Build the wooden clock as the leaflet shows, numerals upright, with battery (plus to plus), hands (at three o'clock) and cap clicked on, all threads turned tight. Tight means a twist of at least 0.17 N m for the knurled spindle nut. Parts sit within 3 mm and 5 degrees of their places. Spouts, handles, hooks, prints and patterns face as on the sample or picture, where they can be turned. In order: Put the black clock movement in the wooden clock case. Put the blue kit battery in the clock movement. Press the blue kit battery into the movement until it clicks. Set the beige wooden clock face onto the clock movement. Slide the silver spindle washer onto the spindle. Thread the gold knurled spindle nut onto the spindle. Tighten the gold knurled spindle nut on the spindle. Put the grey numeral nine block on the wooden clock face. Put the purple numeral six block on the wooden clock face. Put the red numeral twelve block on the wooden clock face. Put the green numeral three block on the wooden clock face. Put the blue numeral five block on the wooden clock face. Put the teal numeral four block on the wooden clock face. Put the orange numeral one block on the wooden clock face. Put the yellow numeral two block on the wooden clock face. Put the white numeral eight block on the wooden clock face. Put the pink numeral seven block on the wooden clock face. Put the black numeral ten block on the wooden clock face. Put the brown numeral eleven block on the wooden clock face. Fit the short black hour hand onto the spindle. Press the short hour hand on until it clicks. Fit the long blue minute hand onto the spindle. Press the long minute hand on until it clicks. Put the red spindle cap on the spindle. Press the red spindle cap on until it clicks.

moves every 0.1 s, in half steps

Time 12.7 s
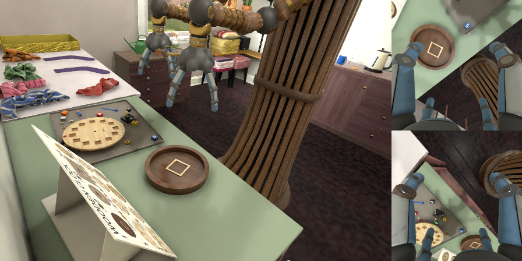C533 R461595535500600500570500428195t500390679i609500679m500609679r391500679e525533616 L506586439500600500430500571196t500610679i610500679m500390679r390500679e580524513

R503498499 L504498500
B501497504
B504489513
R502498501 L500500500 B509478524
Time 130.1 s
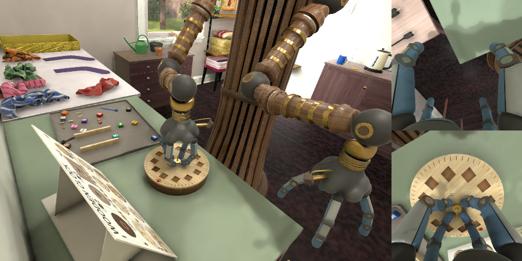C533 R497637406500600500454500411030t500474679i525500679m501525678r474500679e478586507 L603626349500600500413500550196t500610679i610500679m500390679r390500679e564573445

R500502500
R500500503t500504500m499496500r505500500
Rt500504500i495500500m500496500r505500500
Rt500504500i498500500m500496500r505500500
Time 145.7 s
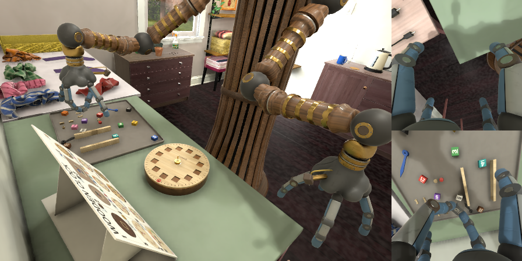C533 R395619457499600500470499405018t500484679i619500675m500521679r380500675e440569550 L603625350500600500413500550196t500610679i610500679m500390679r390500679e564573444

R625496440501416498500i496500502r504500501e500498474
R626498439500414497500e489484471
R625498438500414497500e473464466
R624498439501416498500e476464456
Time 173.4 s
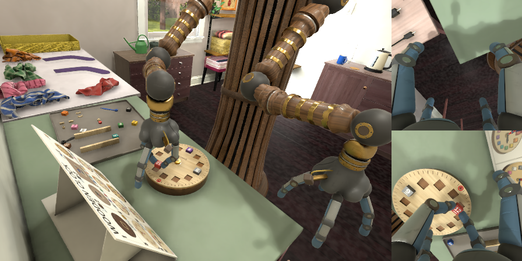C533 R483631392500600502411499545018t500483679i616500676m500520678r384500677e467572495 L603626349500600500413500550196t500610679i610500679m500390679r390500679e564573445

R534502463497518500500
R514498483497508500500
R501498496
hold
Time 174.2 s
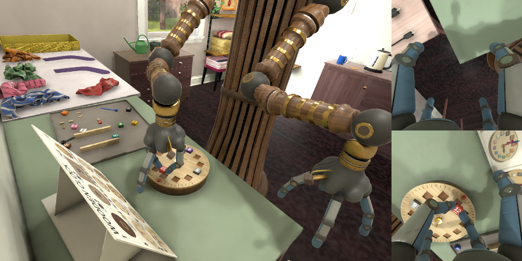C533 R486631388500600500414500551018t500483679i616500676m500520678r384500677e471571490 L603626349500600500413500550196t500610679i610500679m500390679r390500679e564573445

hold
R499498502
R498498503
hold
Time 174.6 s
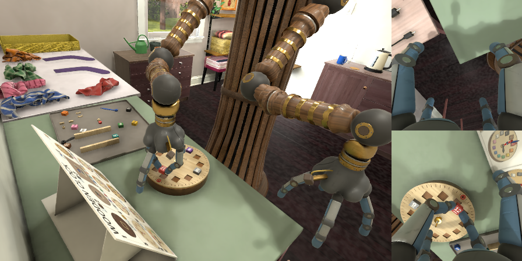C533 R486631388500600500414500551018t500483679i616500676m500520678r384500677e471571491 L603626349500600500413500550196t500610679i610500679m500390679r390500679e564573445

hold
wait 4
R502502501500498500500
R504506501
R504510501500498500500
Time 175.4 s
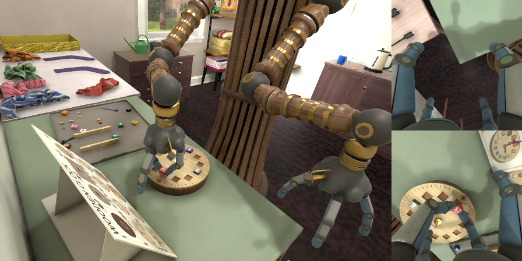C533 R486633388500600500413500550018t500483679i616500676m500520678r384500677e471571490 L603626349500600500413500550196t500610679i610500679m500390679r390500679e564573445

R503514502
R502514501
R502514501
R500510503
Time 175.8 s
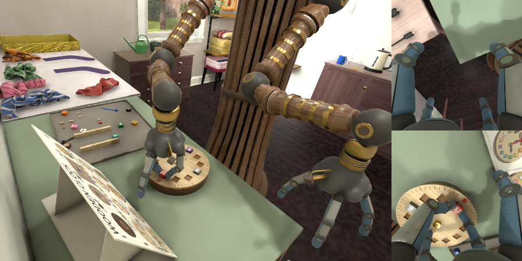C533 R487636387500600501413500550018t500483679i616500676m500520678r384500677e472572491 L603626349500600500413500550196t500610679i610500679m500390679r390500679e564573445

R500506503
hold
hold
Rt500509495m499490495
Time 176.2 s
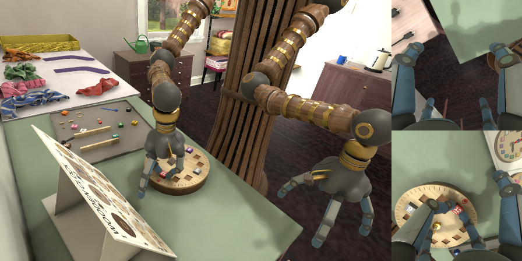C533 R487637387500600500413500550018t500483679i616500676m500520678r384500677e472572491 L603626349500600500413500550196t500610679i610500679m500390679r390500679e564573445

hold
Rt500506497m500493497
R500500503t500502499m501497499
Rt500499500m501500500
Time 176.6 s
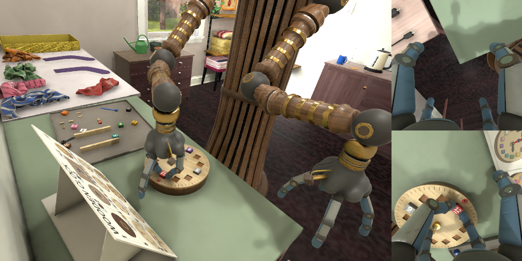C533 R487637388500600500413500550019t500482679i616500676m500521679r384500677e472573491 L603626349500600500413500550196t500610679i610500679m500390679r390500679e564573445

Rt500498500m500501499
Rt500498500m500502499
R502496501t500498500m500502500
R502494501t500497500m500502500
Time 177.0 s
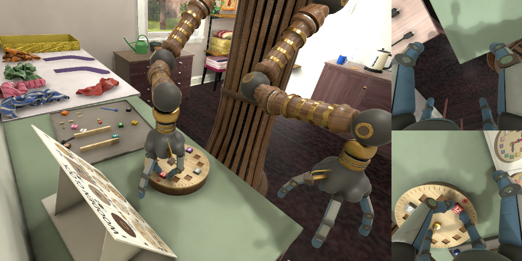C533 R487637387500600500413500550023t500480679i616500676m500523678r384500677e472572491 L603626349500600500413500550196t500610679i610500679m500390679r390500679e564573445

R500494503t500496500i507500497r493500497
Ri516500492m500500501r484500491
Ri517500490r483500491
Ri516500489r484500490
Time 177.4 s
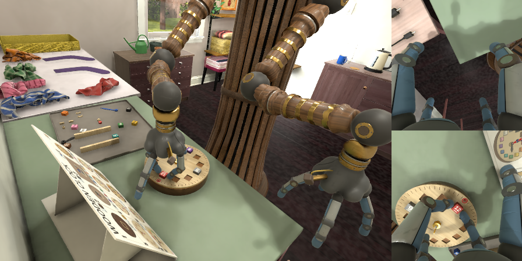C533 R487636388500600500413500550028t500476679i631500669m500524679r369500669e472572491 L603626349500600500413500550196t500610679i610500679m500390679r390500679e564573445

Rt500497500i515500489m500503500r487500491
R500490503t500491500m500509499r488500491
R497482508500498500500t500486500i507500494m500514499
R484478523500492500500i503500497m500512500r495500496e479496514
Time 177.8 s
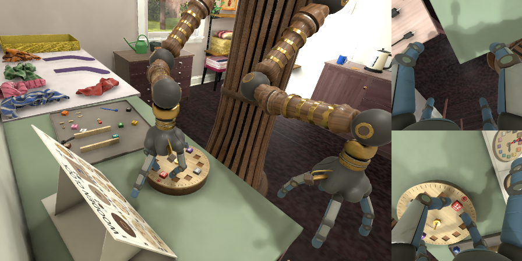C533 R486634389500600500412500548048t500465679i644500659m500533678r355500659e472572491 L603626349500600500413500550196t500610679i610500679m500390679r390500679e564573445

R471480543500486500500i502500498
R450486570500478500500
R436494592501470498500e462526582
R429498601501468498500e460524590
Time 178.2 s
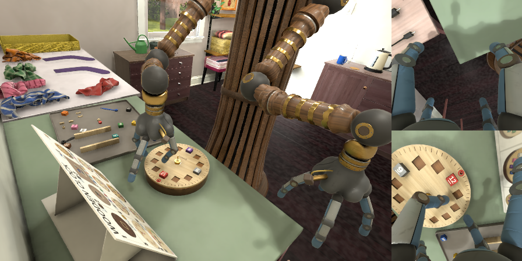C533 R474631405500600499405500531056t500462679i646500657m500538679r354500658e464577505 L603626349500600500413500550196t500610679i610500679m500390679r390500679e564573445

R426500605501468498500e465520594
R426500605503466500500e470516593
R426500605503466500500e473510590
R426500605503466500500e474506592
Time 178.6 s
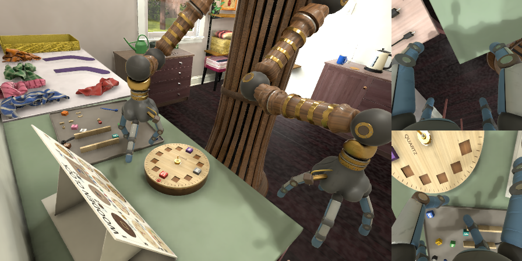C533 R457631428500600499400500505056t500462679i646500657m500538679r354500658e457582528 L603625350500600500413500550196t500610679i610500679m500390679r390500679e564573444

R428502606503466500500e476502590
R426504605504468501500e477496591
R425504606504468501500e478490590
R425508606503466500500e481486592
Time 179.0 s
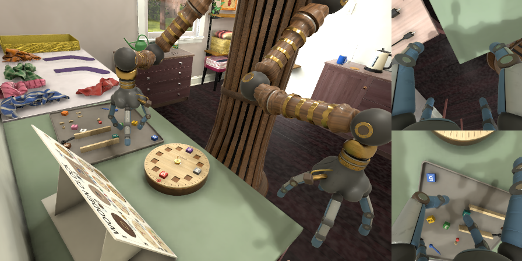C533 R441633451500600499402500479056t500462679i646500657m500538679r354500658e454582551 L603625350500600500413500550196t500610679i610500679m500390679r390500679e564573444

R425514606503466500500e483484593
R429516597502470501500e484480582
R443514583503474500500
R461508556503482500500
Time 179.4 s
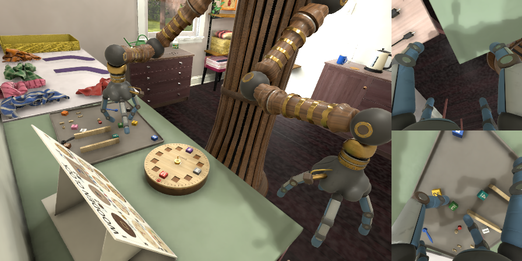C533 R427636471500600500410500457056t500462679i646500657m500538679r354500658e451579571 L603625350500600500413500550196t500610679i610500679m500390679r390500679e564573444

R481504531502490501500
R493502512
hold
hold
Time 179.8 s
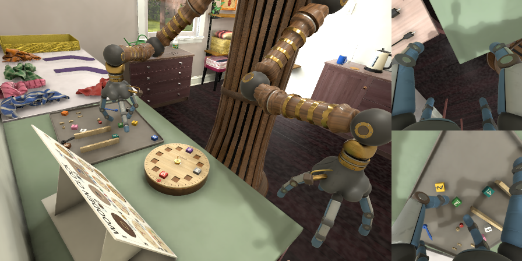C533 R425637474500600500411500455056t500462679i646500657m500538679r354500658e451578574 L603625350500600500413500550196t500610679i610500679m500390679r390500679e564573444

hold
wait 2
R506496499
hold
hold
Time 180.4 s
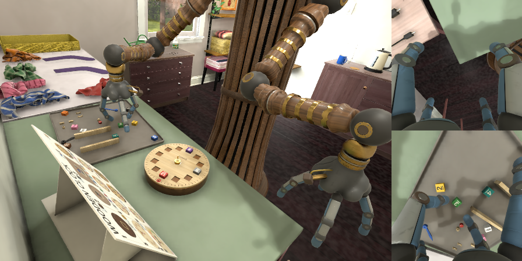C533 R425637473499600500411500455056t500462679i646500657m500538679r354500658e451578574 L603625350500600500413500550196t500610679i610500679m500390679r390500679e564573444

hold
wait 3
R502504501500502500500t500504500m500495500
R502510501
R502518501500502500500t500504500m500495500
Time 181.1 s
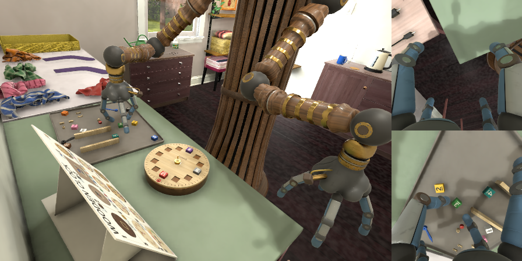C533 R425638473500600500410500456049t500465679i646500657m500534679r354500658e452578574 L603625350500600500413500550196t500610679i610500679m500390679r390500679e564573444

R500524503500504500500t500504500m500495500
R502524501t500504500m500495500
R502522501t500504500m500495500
R504518501t500504500m500495500
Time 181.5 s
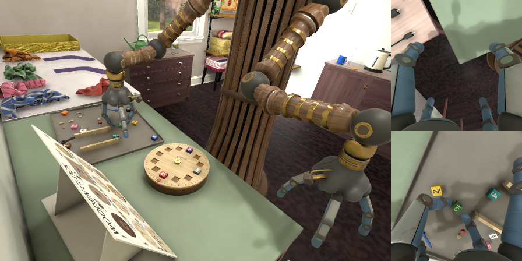C533 R425644474500600500410500457039t500470679i646500657m500529679r354500658e454580573 L603625350500600500413500550196t500610679i610500679m500390679r390500679e564573444

R504510501t500504500m500495500
R502504501t500504500m500495500
Rt500504500m500495500e492494497
Rt500504500m500495500
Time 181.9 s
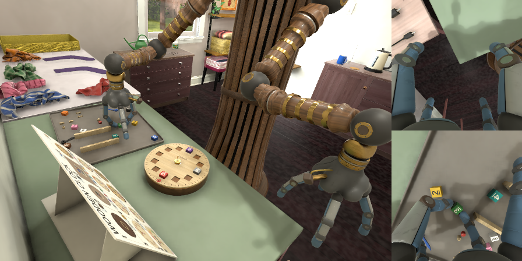C533 R425646474500600500410500457028t500475679i646500657m500523679r354500658e454580574 L603625350500600500413500550196t500610679i610500679m500390679r390500679e564573444

Rt500504500m500494500
Rt500504500m500494499
Rt500504500m500494499
Rt500502500m500497500
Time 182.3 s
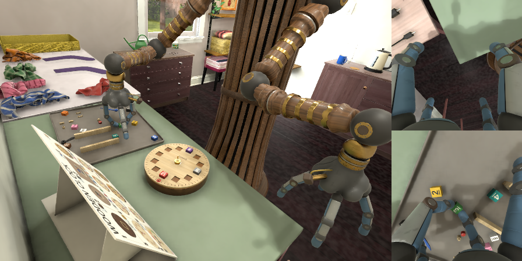C533 R425645474500600500410500457020t500479679i646500657m500519679r354500658e454580574 L603625350500600500413500550196t500610679i610500679m500390679r390500679e564573444

Rt500502498i499500501m500495497
Rt500505497i495500504m500491495r503500503
Rt500508496i492500506m500488493r508500507
Rt500508496i492500506r509500508
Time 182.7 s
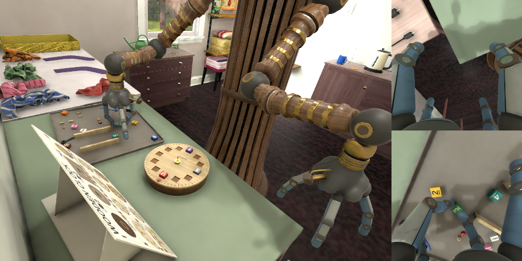C533 R425645474500600500410500457018t500479678i640500662m500517678r359500662e454580574 L603625350500600500413500550196t500610679i610500679m500390679r390500679e564573444

Rt500508496i492500506r509500507
Ri492500506r509500506
Ri492500505r507500505
R503492500i492500505r508500505
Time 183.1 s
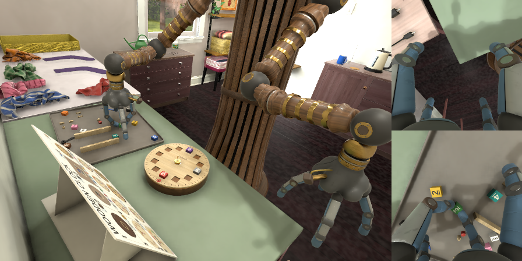C533 R425645474500600500410500457018t500480678i631500668m500517678r369500669e454580574 L603625350500600500413500550196t500610679i610500679m500390679r390500679e564573444

R504486498500498500500i492500505r508500505
R511470493500490500500i493500504r506500503
R519454485500480500500i493500504r505500503
R536442467500462500500i493500504r504500502
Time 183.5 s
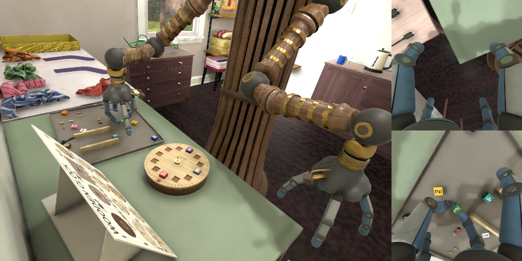C533 R428638471500600500415500447018t500480678i622500673m500517678r377500674e451578573 L603625350500600500413500550196t500610679i610500679m500390679r390500679e564573444

R551440448500444500500i494500503r505500502e449462458
R562452437500430500500i494500503r503500501e446456443
R571468429500422500500r503500501e452458432
R575484427500418500500r504500502e459460422
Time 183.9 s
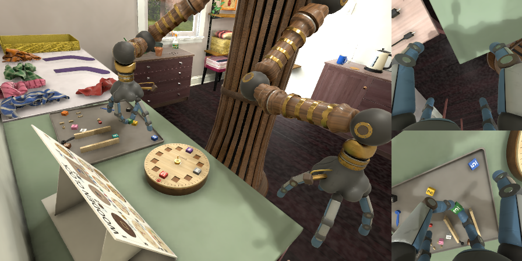C533 R442629456499600500457500410018t500480678i616500677m500517678r381500676e440569561 L603625350500600500413500550196t500610679i610500679m500390679r390500679e564573444

R575494427500416497500e466462417
R573498425500418497500e472464412
R573498425498418499500e480464408
R575500427497418500500e487464406
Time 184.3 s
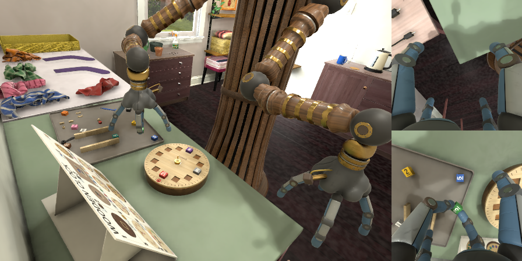C533 R458629439500600501521501402018t500480678i615500677m500517678r385500677e434560542 L603625350500600500413500550196t500610679i610500679m500390679r390500679e564573445

R575502427498418499500
R572506427498418499500
R570508430498422499500
R561508441498434499500
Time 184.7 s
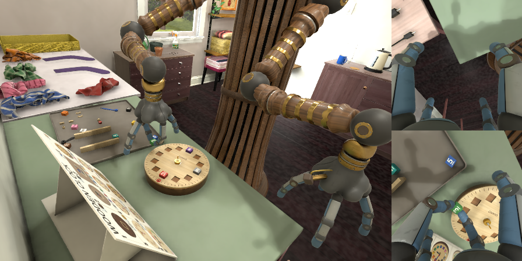C533 R473631422500600501574501432018t500480678i615500677m500517678r385500677e434553520 L603626349500600500413500550196t500610679i610500679m500390679r390500679e564573445

R546506454497450500500
R528504474497470500500e507484462
R513500490498486499500e502490481
R504498498498494499500
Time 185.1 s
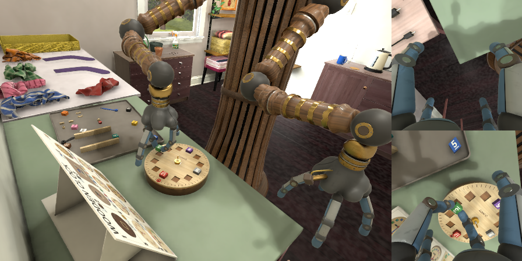C533 R479632417500600501586501449018t500480678i615500677m500517678r385500677e436550511 L603626350500600500413500550196t500610679i610500679m500390679r390500679e564573445

hold
hold
hold
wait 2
R500500503
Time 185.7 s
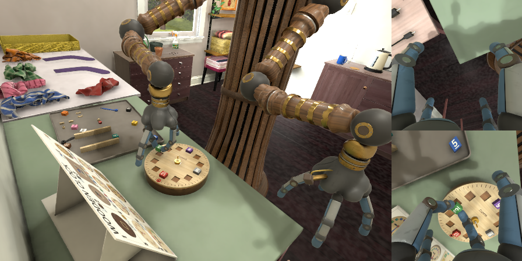C533 R479632417500600500586500450018t500480678i615500677m500517678r385500677e436550511 L603626350500600500413500550196t500610679i610500679m500390679r390500679e564573445

hold
hold
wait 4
R502502501
R503504500500498500500
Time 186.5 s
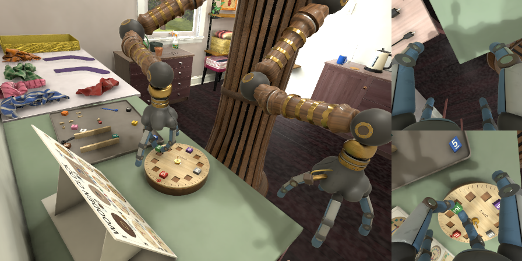C533 R479632417500600500586500450018t500480678i615500677m500517678r385500677e436550511 L603625350500600500413500550196t500610679i610500679m500390679r390500679e564573445

R503510500
R503514500
R503514500
R502512501
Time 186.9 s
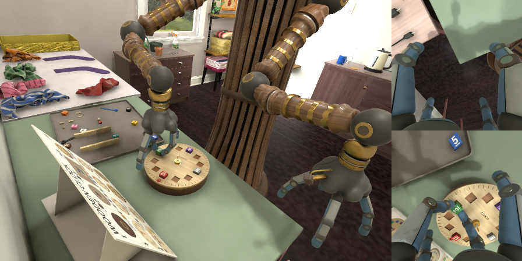C533 R479636417500600500587500450018t500480678i615500677m500517678r385500677e437551511 L603626350500600500413500550196t500610679i610500679m500390679r390500679e564573445

R500510503
R500506503
hold
hold
hold
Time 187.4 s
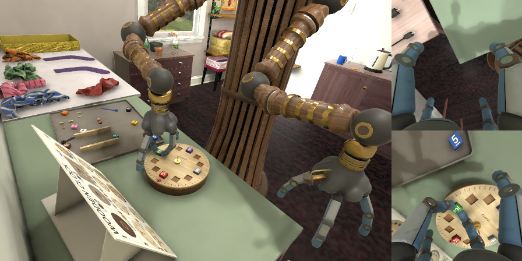C533 R479637417500600500587500450018t500480678i615500677m500517678r385500677e437552511 L603626350500600500413500550196t500610679i610500679m500390679r390500679e564573445

R502500501t500504498m500495498
Rt500501500m500499500
Rt500499500m500501500
Rt500498500m500502500
R502498501t500498500m500503500
R502494501t500497500m500503500
Rt500497500m500503500
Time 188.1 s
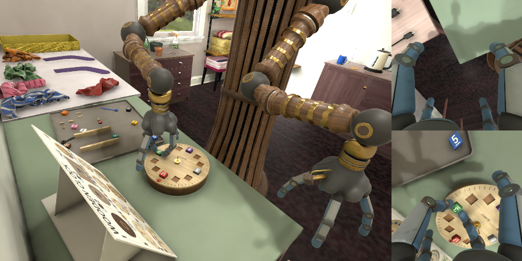C533 R479637417500600500587500450024t500477679i615500677m500520679r385500677e437552511 L603626349500600500413500550196t500610679i610500679m500390679r390500679e564573445

Rt500499500i514500493m500504500r486500493
Rt500501500i517500491r481500490
Rt500501500i517500490r483500490
R502498501t500498500i516500489m500503500r488500491
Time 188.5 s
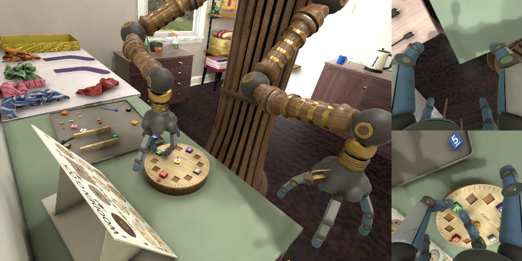C533 R479636417500600500587500450028t500476679i631500669m500524679r367500668e437552511 L603625350500600500413500550196t500610679i610500679m500390679r390500679e564573445

R502492501i514500490r494500495
R501486506i511500492r492500494
R497476520
R490468538i502500498
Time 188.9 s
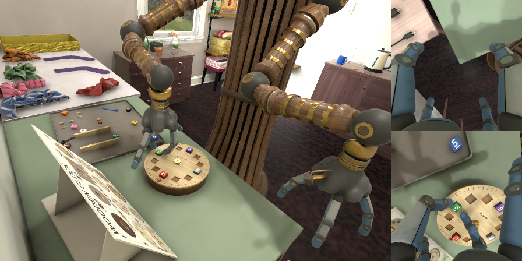C533 R478634419500600500587500450032t500474679i644500659m500526679r362500665e436551513 L603626349500600500413500550196t500610679i610500679m500390679r390500679e564573445

R484476566500504500500r495500496
R477490591500506500500r495500495e472500582
R473500606500506500500i503500497r495500495e472500598
R469506608502506501500r495500496
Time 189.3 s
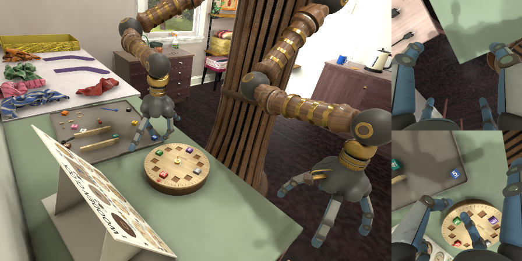C533 R473630437500600499585500447032t500474679i643500660m500526679r359500662e429551532 L603625350500600500413500550196t500610679i610500679m500390679r390500679e564573445

R475518594503504500500r497500497
R482528572503504500500r495500496
R491526544
R497518520
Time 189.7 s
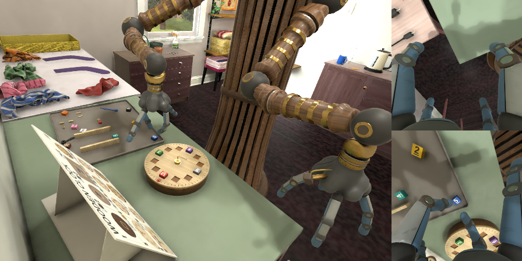C533 R469636453500600499583500445033t500474679i643500660m500526679r354500658e428553548 L603625350500600500413500550196t500610679i610500679m500390679r390500679e564573444

R499506507
R503500502
hold
hold
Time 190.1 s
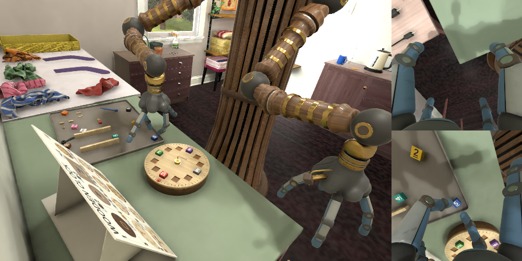C533 R468637454500600500583500445033t500474679i643500660m500526679r354500657e428553549 L603625350500600500413500550196t500610679i610500679m500390679r390500679e564573444

R502498501
hold
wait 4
R500504500500488500500m500501500
R500510500500476500500
